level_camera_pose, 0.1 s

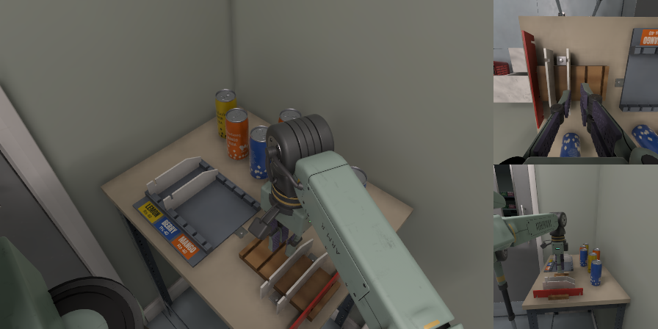R 62 548 327, -1 100 0, -71 -1 70, 16. Base. Camera 645, -1 72 69, 100 1 0
R516637332499600500429499570016 B500500500

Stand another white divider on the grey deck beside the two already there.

R518640329500600500429500570016
